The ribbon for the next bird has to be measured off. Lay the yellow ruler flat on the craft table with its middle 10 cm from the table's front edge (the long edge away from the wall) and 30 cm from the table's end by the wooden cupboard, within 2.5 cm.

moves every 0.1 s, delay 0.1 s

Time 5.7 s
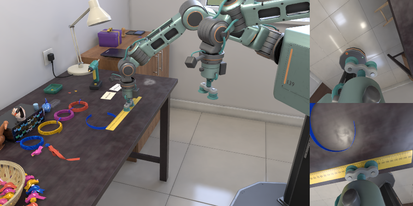C528 R471654536500600500532500595000e536555535 L539597447500600500456500590040e610523428

R515497552
R515498552
R514500551500500500500
R514502551
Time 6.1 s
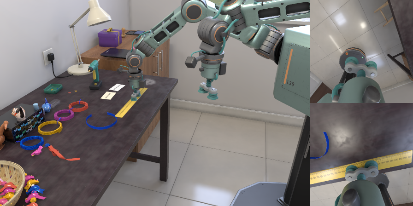C528 R478653559500600500532500595000e538550545 L539597447500600500456500590040e610523428

R514504551
R515506551
R515510550
R514515548
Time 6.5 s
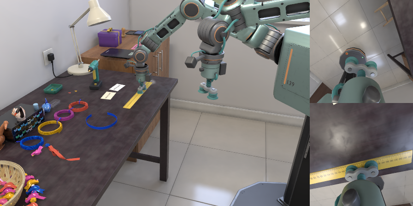C528 R485655581500600500532500595000e539549556 L539597447500600500456500590040e611523428

R511520540
R508522531
R505521520
R503519510
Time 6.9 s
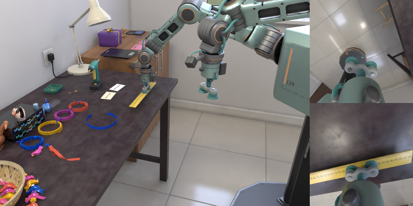C528 R489664597500600500532500595000e538556566 L539597447500600500456500590040e611523428

R501514504
R500509501
R500504500
hold
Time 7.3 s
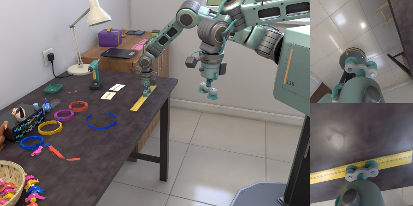C528 R489669599500600500532500595000e537561568 L539597447500600500456500590040e611523428

hold
hold
R500502500499500501530
hold
hold
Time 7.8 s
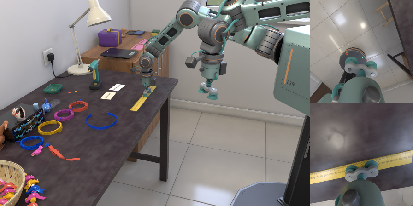C528 R490669599499600500532500595000e537561568 L539597446500600500456500590040e611523428

hold
hold
R500500500500500500500
hold
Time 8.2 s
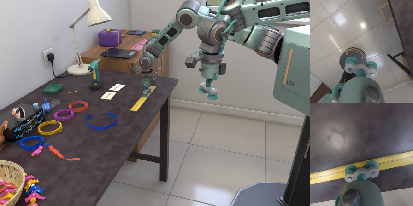C528 R489670599499600500532501595040e537561569 L538597447500600500456500590040e611523428

R500499500
R500494500
R500485500
R502473499
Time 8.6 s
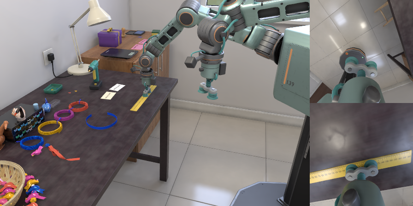C528 R489668599499600500532500595040e537560569 L538597447500600500456500590040e611523428

R504461497
R507455495
R511455493
R513461493
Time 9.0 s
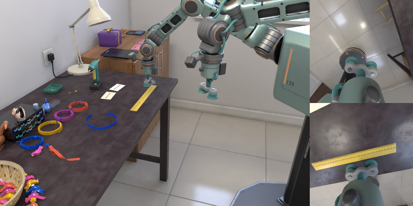C528 R492651597499600500532501595040e541548566 L538597447500600500456500590040e610523428

R512471494e512476488
R508483495
R503493498
hold
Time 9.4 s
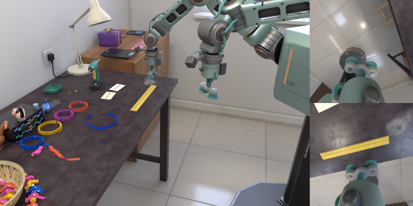C528 R496640595499600500532500595040e547537562 L539597447500600500456500590040e610523428

hold
hold
hold
hold
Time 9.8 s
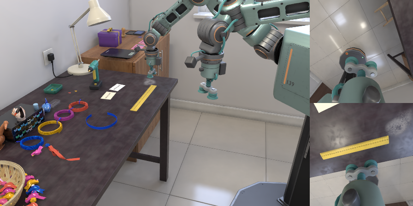C528 R496640595499600500532500595040e547537562 L538597447500600500456500590040e610523428

hold
hold
hold
hold
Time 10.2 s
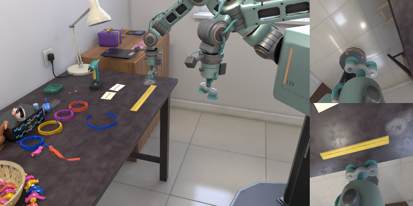C528 R496640595499600500532500595040e547537562 L538597447500600500456500590040e611523428

hold
hold
hold
hold
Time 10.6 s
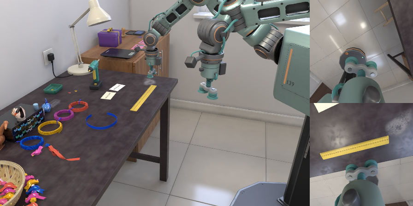C528 R496640595499600500532500595040e547537562 L538597447500600500456500590040e611523428

done
